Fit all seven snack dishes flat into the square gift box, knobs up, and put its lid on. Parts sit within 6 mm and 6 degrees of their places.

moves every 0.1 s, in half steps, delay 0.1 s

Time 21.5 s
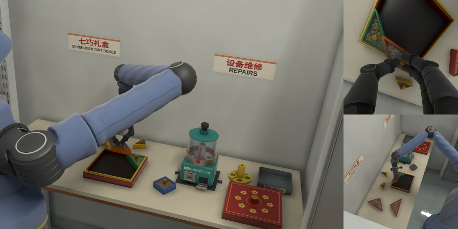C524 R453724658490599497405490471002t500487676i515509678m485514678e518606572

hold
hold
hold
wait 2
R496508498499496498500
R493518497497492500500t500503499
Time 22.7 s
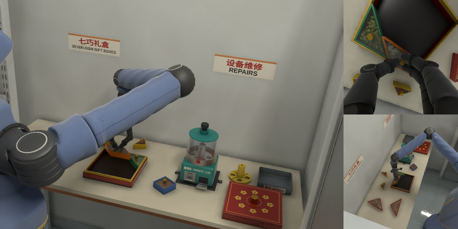C524 R452731658490599495406489467002t500487676i515509678m485513678e516611575

R500516503i500499500
R500516503
R500514503
R498510501
R497506500
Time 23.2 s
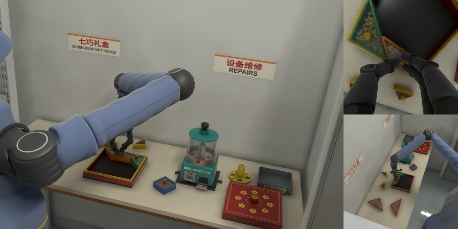C524 R452736659490599495406489467002t500486676i515509678m485513678e516614576

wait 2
Ri500501500m500497499
Rt500501500i500501500m500499500
Rt500499500m500501500
R497492500t500498500i500502500m500502500e495496503
R497476500t500496500i500504500m500504500e494482499
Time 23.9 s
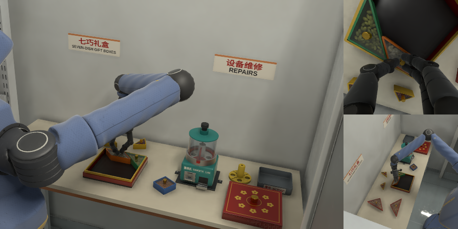C524 R452736659490599495406489467003t500486677i515509678m485514679e516614576

R491456501502502499500t500495500i500505500m500505500e493480500
R472440513502518499500t500494500i500510500m500506500e486482508
R445438527500538500500m500504500e474486521
R418456544500550500500t500497500e456500541
R398480556500552500500e440518560
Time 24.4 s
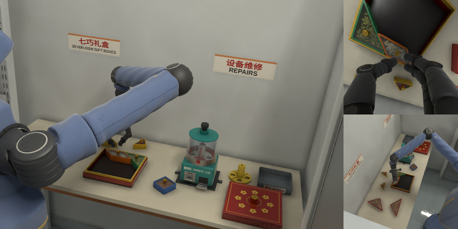C524 R447725662490599497403489480017t500479677i515518678m485520679e513609577

R387496562500552500500e430528567
R388498560500552500500e426528565
R389498558503554500500e422526563
R387496559503554500500e409498558
R387498559503552500500e399494558
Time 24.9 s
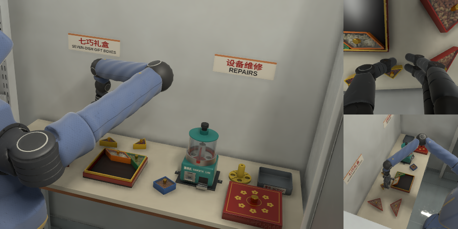C524 R419723678490599502405490529020t500478677i515520678m485521679e494613594

R387498559503552500500e402514556
R388498560503552500500e399528555
R390500559503552500500e391524551
R395502556503548500500e381502544
R407506549503542500500e391508537
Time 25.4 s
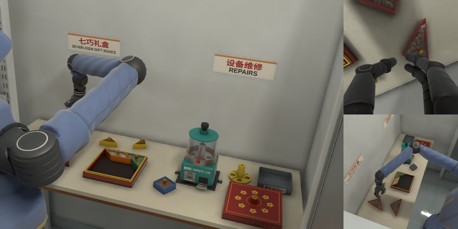C524 R390724695492600506429490570020t500478677i515520678m485521679e466615609

R437514533502530499500e424520525
R466522517503518500500e460528516
R487516507503508500500e487520507
Re497508502
hold
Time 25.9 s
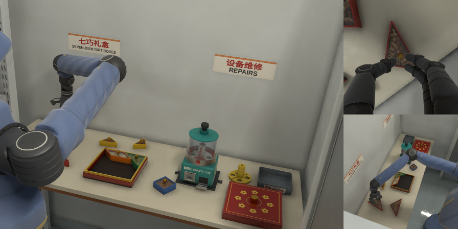C524 R375728703495600508448490585020t500478677i515521678m485521679e449618614

hold
R499498498
hold
hold
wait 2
R502498499
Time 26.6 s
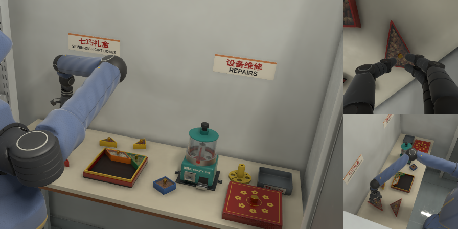C524 R375728703495599509448490585020t500478677i515521678m485521679e449617614

hold
hold
hold
R498512497
R498528497
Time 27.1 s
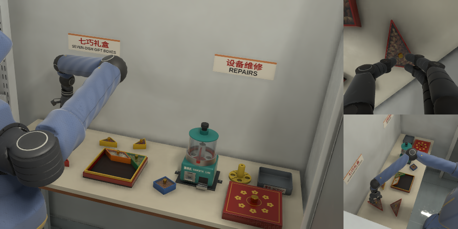C524 R375729703495599509448489585020t500478677i515521678m485521679e450618614

R498538497
R499536498t500504500i500496500m500495499
R499534498t500505500m500494499
R499528498t500505500i500495500
R497514500t500505500i500495500m500495500
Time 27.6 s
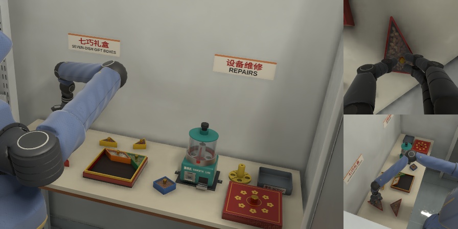C524 R375739703495599509448490585012t500482677i515517678m485516678e450624615

Rt500505500i500495500m500496500
R498498497t500505500i500495500m500496500
Rt500505500i500495500m500495500
R499498498t500499500i500495500m500495500
Ri500494500m500495500
Rt500503499i500497499m500498499
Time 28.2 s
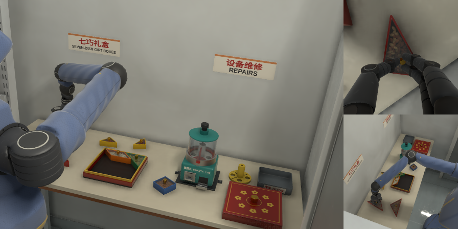C524 R375739703495599509448489585003t500485677i515511679m485511679e450625616

Rt500508498i500496498m500497498
Rt500509497m500497498
hold
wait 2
R499488498
R499474498
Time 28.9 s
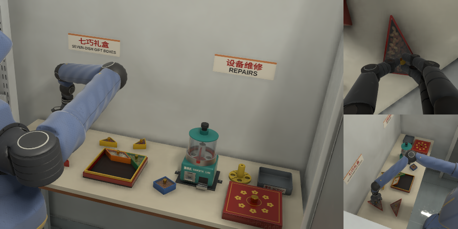C524 R375739703495599509448490585001t500488677i515511679m485511678e450625616

R499448498e497468495
R503426493
R518416477500498500500
R538426458500496500500
R562454436498494501500
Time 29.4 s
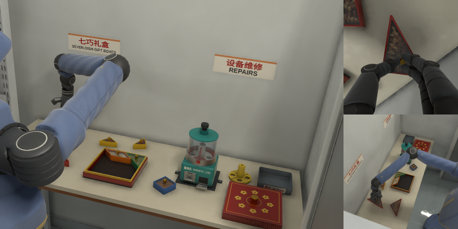C524 R378724700495599509447489584001t500488677i515512679m485511678e453616613

R579480418498492501500e604480460
R586494411497492500500e611486452
R587496408499492498500e609492449
R585498409497492500500e605494444
R585498409497492500500e602494439
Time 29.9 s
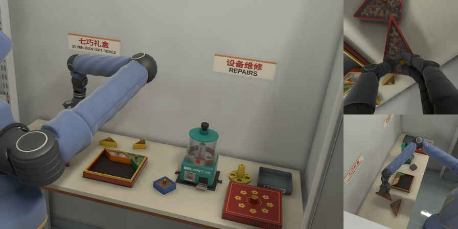C524 R399720678494599509442489580001t500488677i515512679m485511678e480609601

R583500411497492500500e599498436
R585500409498492501500e597500430
R585498409497494500500e595504427
R585498409497494500500e588504424
R577502415497494500500e581502424
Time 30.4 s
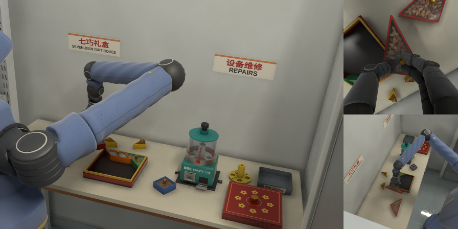C524 R425720652493599509436489576001t500488677i515512679m485511678e512607578

R570506423499494498500e572506429
R549512445499494498500e550512449
R529518469e529516472
R509514489e511512492
hold
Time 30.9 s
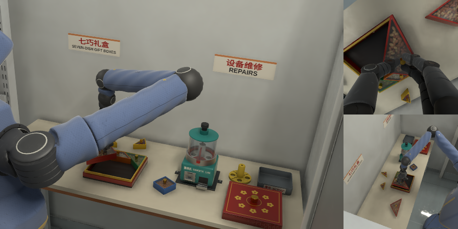C524 R437723639493599508433489574001t500488677i515512679m485511678e523609566

hold
hold
hold
R499496498
hold
hold
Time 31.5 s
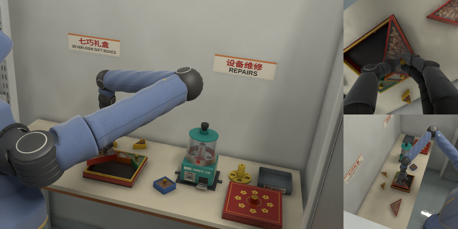C524 R437723639493599508433490574001t500488677i515512679m485511678e523609566

hold
hold
hold
R496496501
hold
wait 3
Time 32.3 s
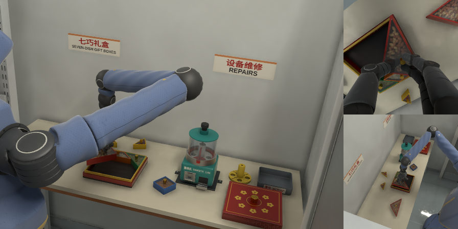C524 R436723639493599508433490574001t500488677i515512679m485511678e523609567

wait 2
R497508495501498502500t500506498
R498518494t500505498i500496498m500497499
R501524494
R499522498
R496522498
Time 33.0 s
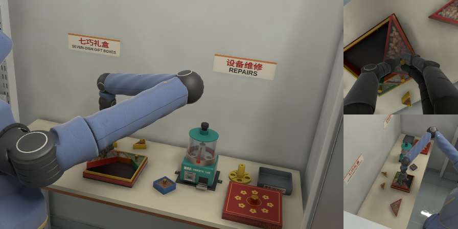C524 R437728639492599508433489573001t500488677i515512679m485511678e524612566

R496522498
R497520500
R497518502i500497498
R496516505e499512506
R496514505e498506504
